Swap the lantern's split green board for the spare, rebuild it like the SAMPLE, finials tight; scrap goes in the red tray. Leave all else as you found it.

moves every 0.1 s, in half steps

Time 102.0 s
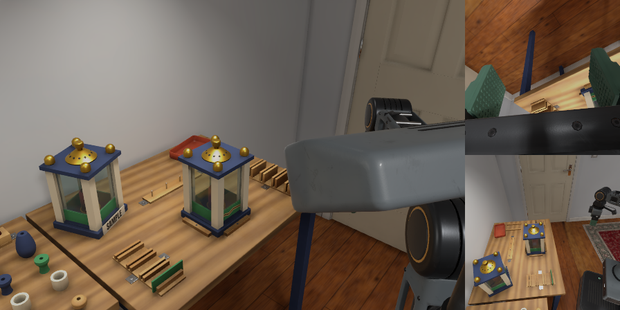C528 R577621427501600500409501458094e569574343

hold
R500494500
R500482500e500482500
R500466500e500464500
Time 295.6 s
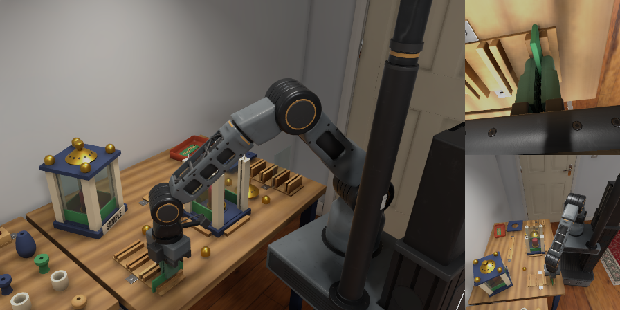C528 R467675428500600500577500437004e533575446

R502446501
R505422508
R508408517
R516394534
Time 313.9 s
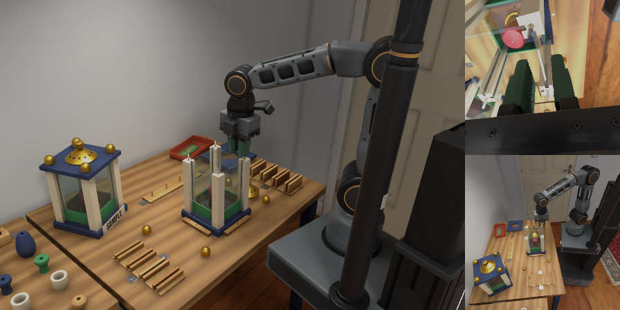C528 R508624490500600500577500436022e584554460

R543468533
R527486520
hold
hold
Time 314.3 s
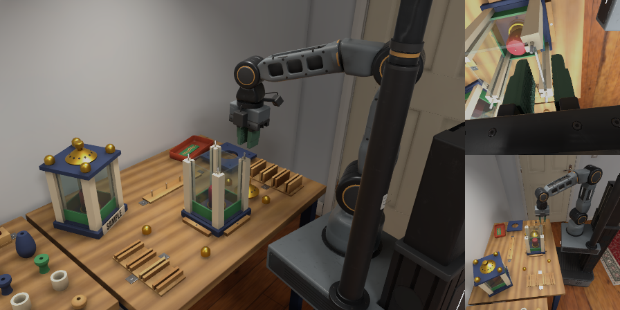C528 R513621494500600500577500436022e588554458

hold
R498516532500500500540
R497534567
R497548596
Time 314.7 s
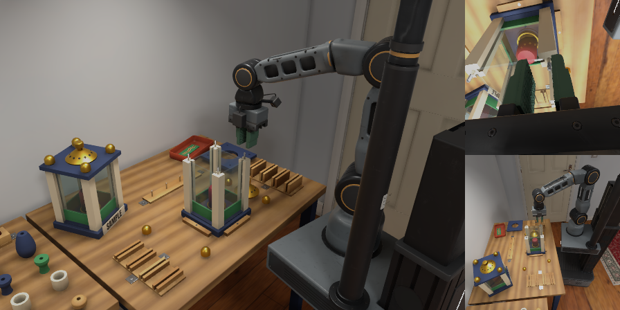C528 R513626503500600499577499436022e584554460

R497554608502500501500
R497556615
R497556619
R497556619
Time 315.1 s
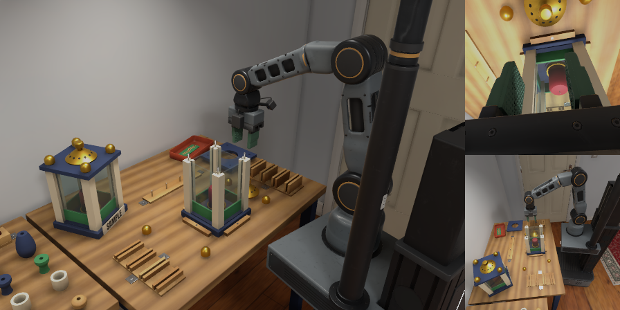C528 R512638527500600499577500436051e571556471

R498558618
R498556618
R498556618
R498558618
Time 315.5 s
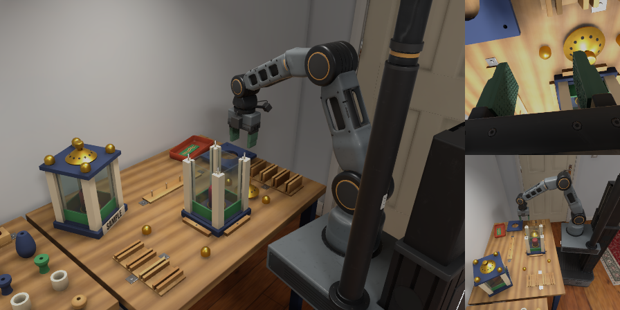C528 R512650552500600499577499436062e560564489

R496562617
R498564610
R497564600
R497556574
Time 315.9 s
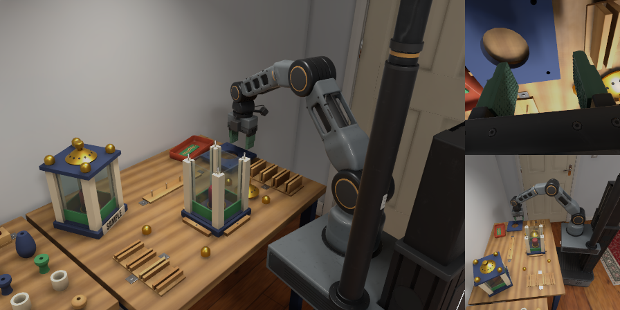C528 R512663574500600499577499436062e553577507

R498548547
R500528522
hold
hold
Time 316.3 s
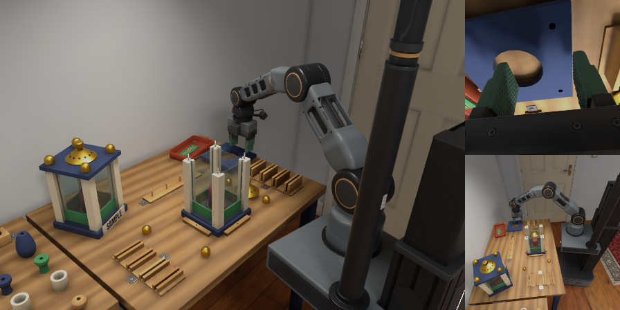C528 R512668578500600500577500436062e552583512

hold
R496516483
R496534466
R495542463
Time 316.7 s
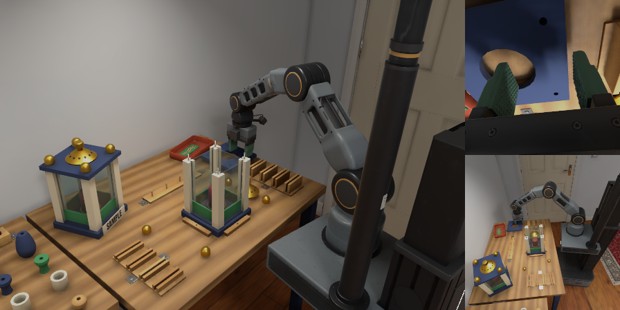C528 R511673574500600500577500436062e551583511

R497542472
R498538484
R499532494
R500518500
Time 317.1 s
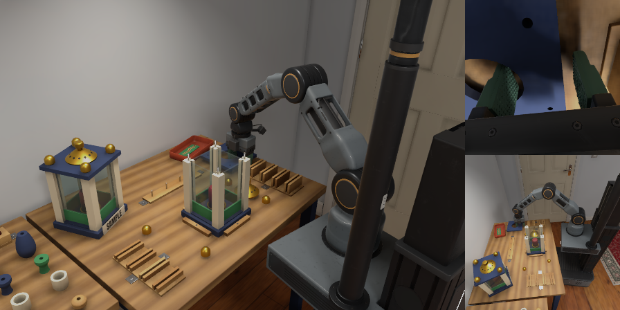C528 R511680571500600500577500436062e550584511

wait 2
R500500500500500500460
R500500500500500500460
R500500500500500500460
hold
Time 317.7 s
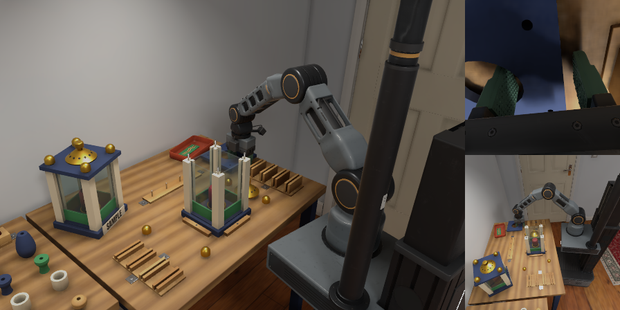C528 R511680571500600500577500436060e550584511

R500500500500500500460
R500500500500500500460
R500500500500500500460
R500500500500500500490
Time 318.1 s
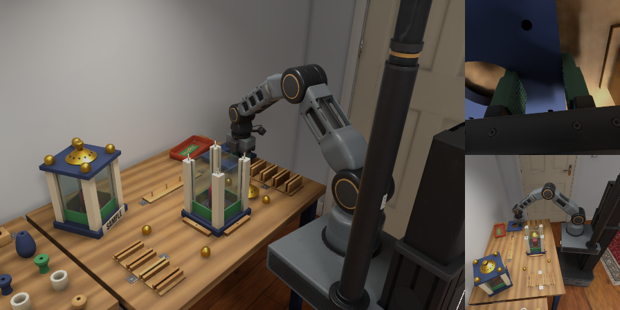C528 R511680571500600500577500436039e550584511

R500500500500500500490
R500500500500500500490
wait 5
R500478500
R501454498
R499428490
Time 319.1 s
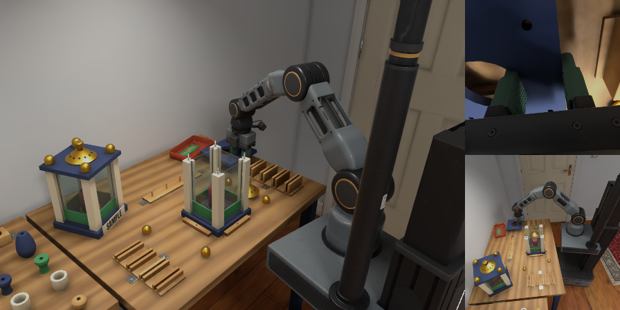C528 R511674570500600500577500436039e551582510

R500416478
R497408465
R494408453
R494412444
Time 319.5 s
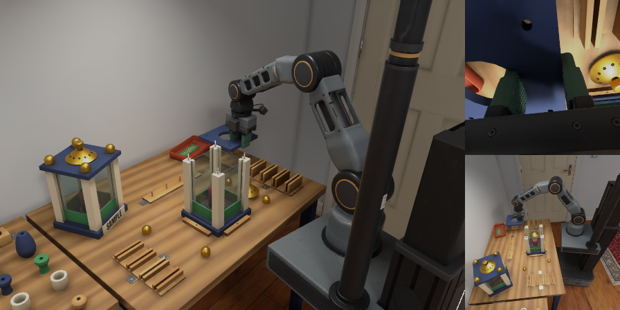C528 R510655562500600500577500436039e555572501

R494418436
R493424429
R494428425
R493432419
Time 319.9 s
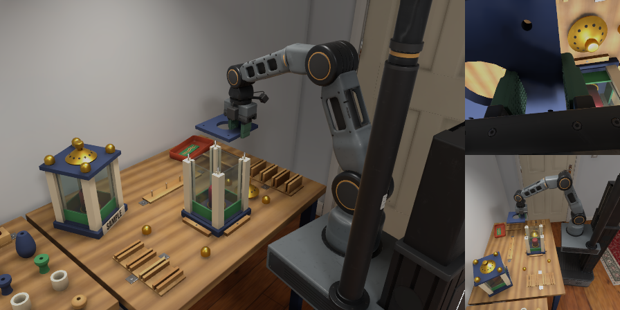C528 R508639547500600500577500436039e560563488

R492436416
R492442414
R492446409
R492450406
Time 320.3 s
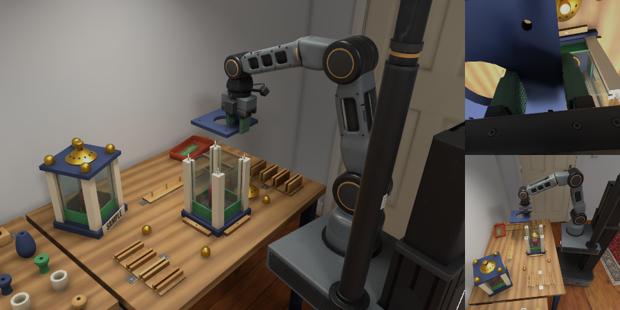C528 R507627528500600501577501436039e568557475

R492454406
R491460404
R490464401
R490474398
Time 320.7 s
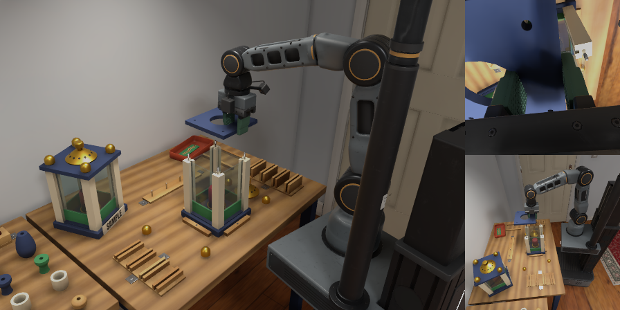C528 R505618508500600501577501436039e576555465

R491486396
R490506401
R491524411
R494540439
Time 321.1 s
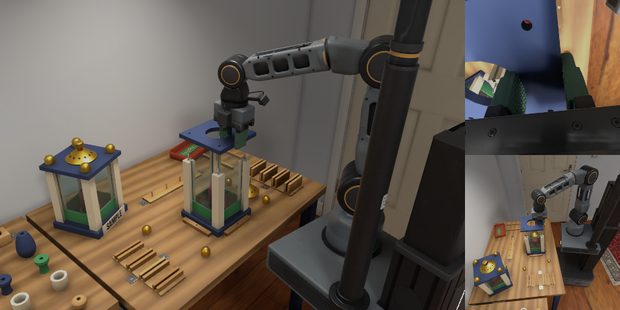C528 R503621488500600501577501436039e582554461

R496544469
R498530489
R499512497
R501502498500498500500
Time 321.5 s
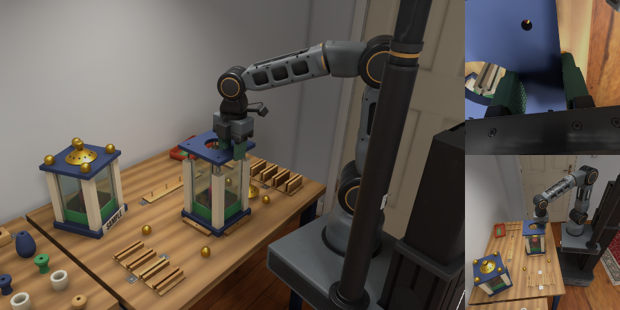C528 R503626486500600500577500436039e581554461

hold
R500500500500500500500
hold
R500508500
R500518500
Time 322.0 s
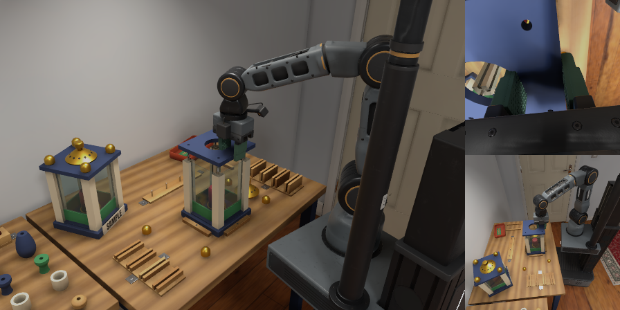C528 R503627486500600500577500436039e581554461

R500520500
R499516502
R500512500
R500510500
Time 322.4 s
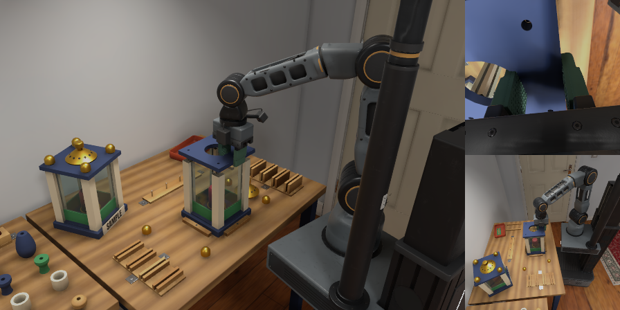C528 R503631486500600500577500436039e580554462

hold
hold
hold
R500504500
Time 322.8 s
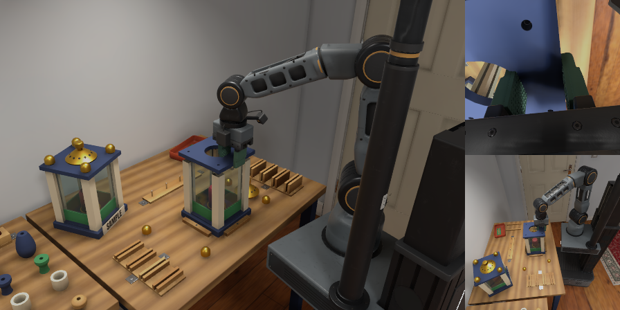C528 R503631486500600500577500436039e579554462

R500510500
R500514500
R500512500
R500508500
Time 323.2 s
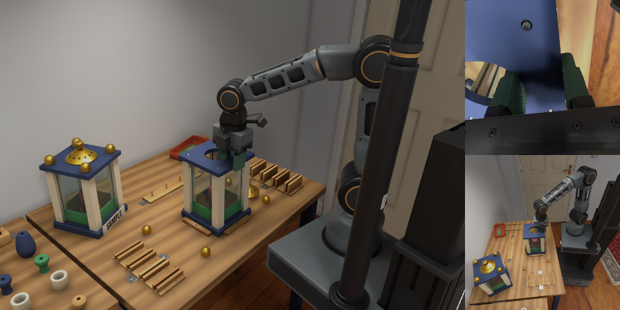C528 R503634486500600500577500436039e579555462

hold
hold
hold
R502506501
R502510501
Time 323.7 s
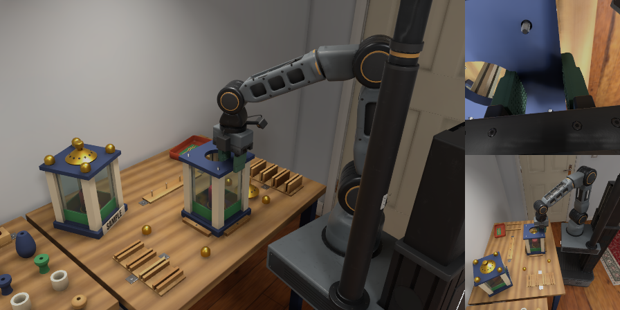C528 R503635486500600500577500436039e578555462

R500508500
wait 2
R500502500
R500502500500500500521
hold
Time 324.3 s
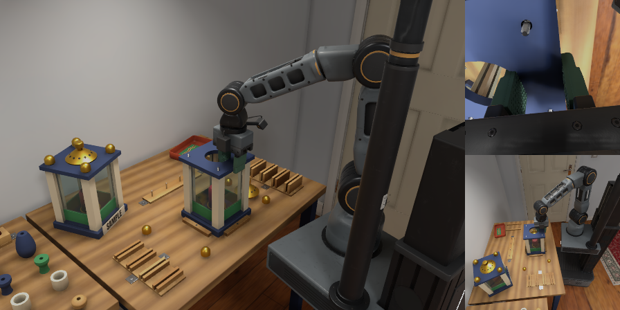C528 R503635486499600500577501436039e578555462

hold
hold
hold
hold
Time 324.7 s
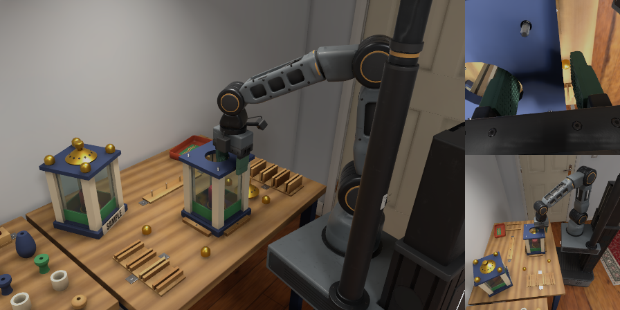C528 R503636486500600500577500437060e578555462

R500494500
R500468500
R499440494500500500482
R489426469
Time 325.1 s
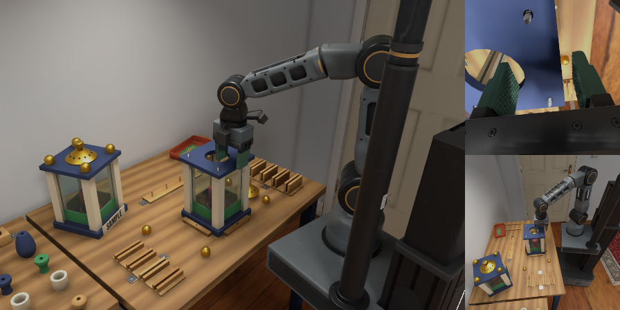C528 R503629485499600500577501436060e580554461

R476430442
R466460416
R462496404498500499500
R464542408
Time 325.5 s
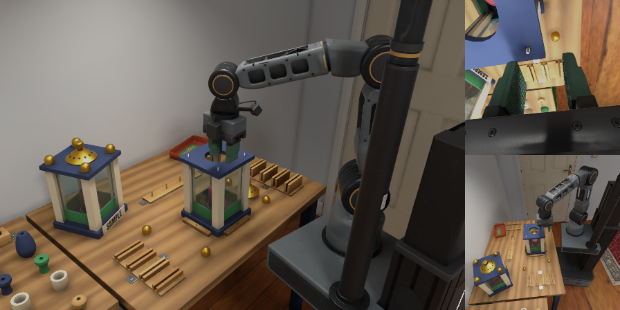C528 R496620470500600501577501436042e579554461

R469576423498502499500
R478600443498514499500
R484610459499526502500
R490616472499534502500
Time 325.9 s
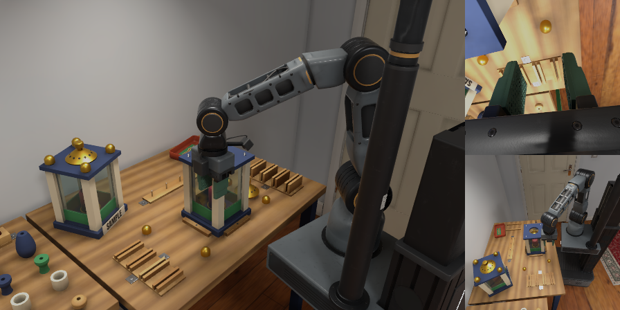C528 R491639456500600501571500430042e569556459

R493618481500536500500
R496614488498536499500
R500604493499534502500
R501584498499528502500
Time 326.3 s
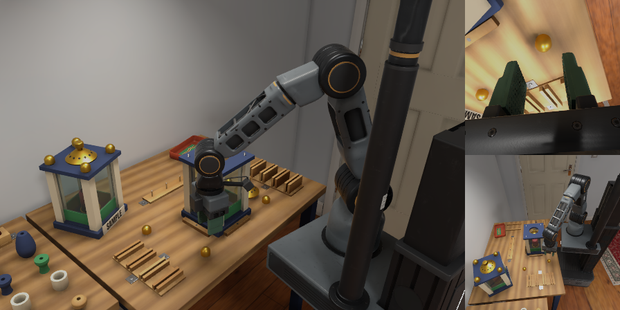C528 R489663453500600500551500414042e555560458

R500562500500520500500
R502532501500512500500
R502510501
hold
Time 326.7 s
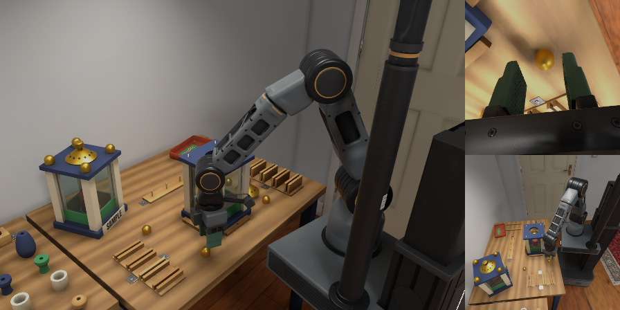C528 R490671453500600500542500409042e550562458

R500500500
R498504499
R487526494
R476548489
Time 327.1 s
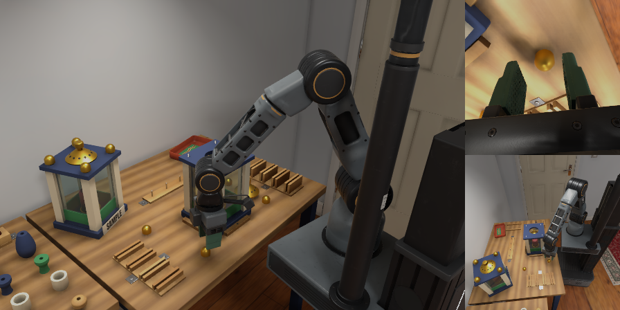C528 R488673453500600500542500409042e548563457

R481554492
R494544498
R500526500
hold
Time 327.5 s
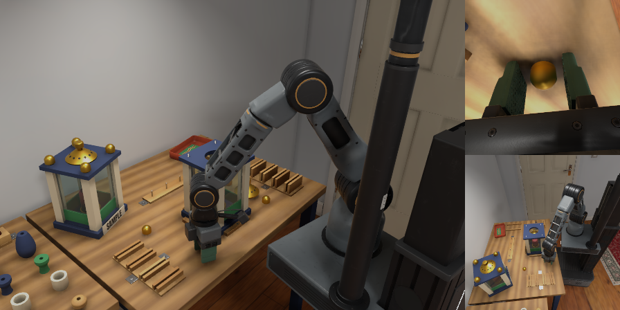C528 R486682452500600500542500409042e540567456

hold
R502498501500500500460
R502500501500500500460
R500500500500500500460
hold
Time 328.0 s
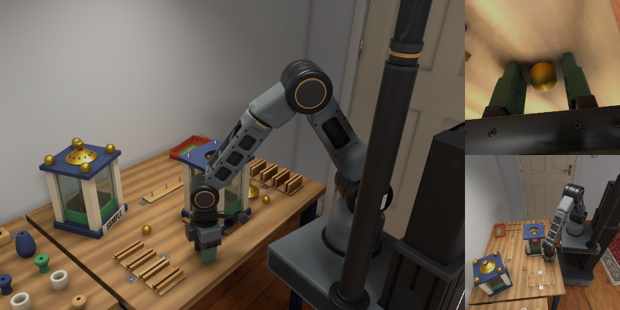C528 R486682452500600500542500409041e541567456

R500500500500500500460
hold
hold
hold
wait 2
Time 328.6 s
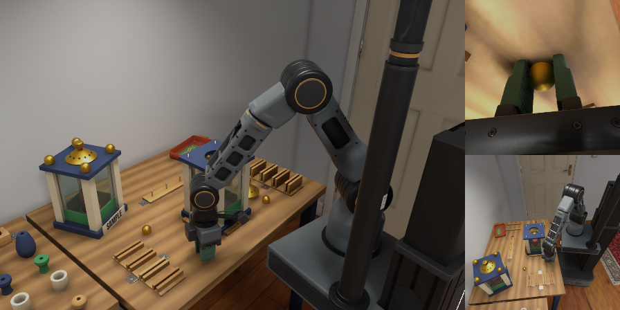C528 R486682452500600500542500409025e541567456

R512470500500482500500
R528438501500460500500
R554418501500430500500
R577412502500408500500
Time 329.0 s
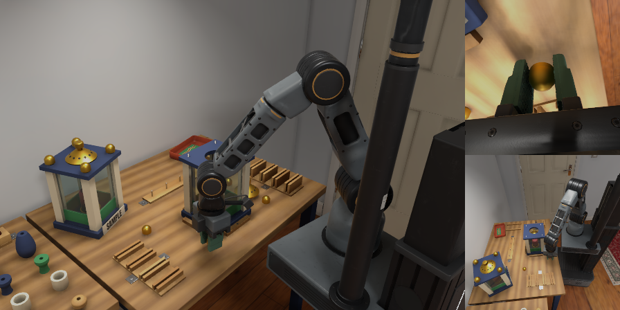C528 R492671452500600500566500425025e552561457

R587406509500396500500
R583400516500394500500
R564394527501392498500
R540388538501392498500
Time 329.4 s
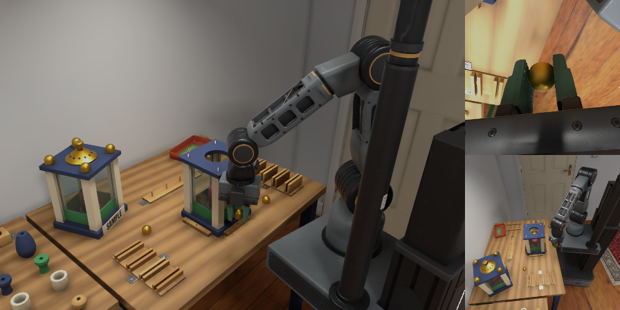C528 R509650455499600500600501493025e580554460

R502390552501392498500
R470396561503392499500
R442412565502394501500
R428430563500402500500
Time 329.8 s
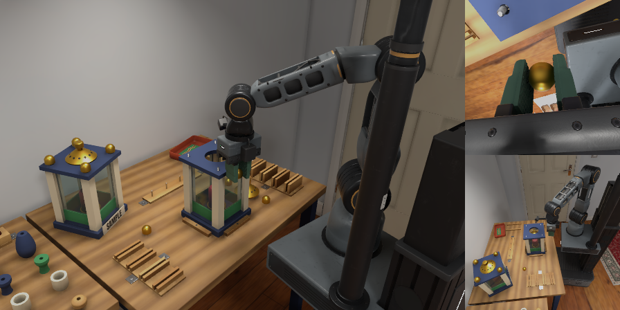C528 R505628467499600500576501566025e586554460

R432458554500420500500
R448482540502442501500
R471496522502468501500
hold
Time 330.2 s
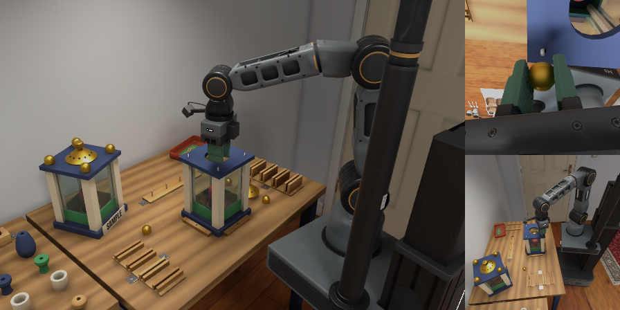C528 R494623475500600500540500592025e576555462

hold
hold
R500514500
R501528498
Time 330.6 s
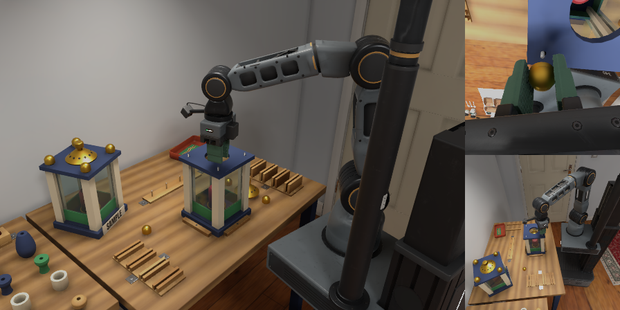C528 R494624476500600500539500592025e575555462

R501528498
R502522501
R502516501
R500512500
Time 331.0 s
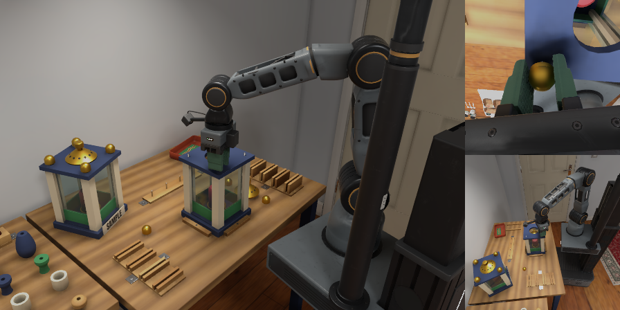C528 R494629475500600500540500592025e574555462

R500506500
hold
hold
hold
R500504500
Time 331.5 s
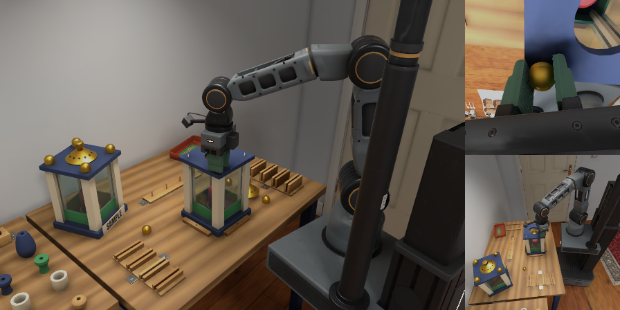C528 R494630475500600500540500592025e574555462

R500506500500508500500
R500506500500550500500
R499502502500594500500
R499500502500616500500
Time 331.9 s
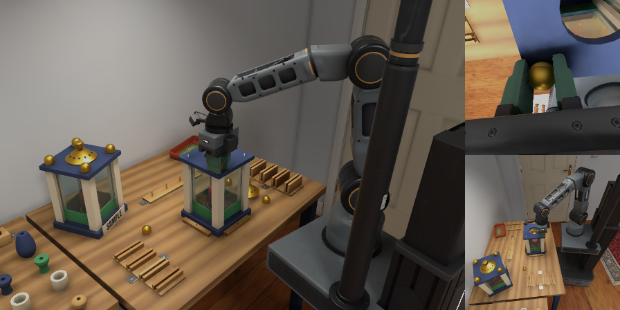C528 R494630475500600500569500573025e574555462

R501500503500620500500
R501500503498622499500
R501500503498622499500
R501502503498622499500
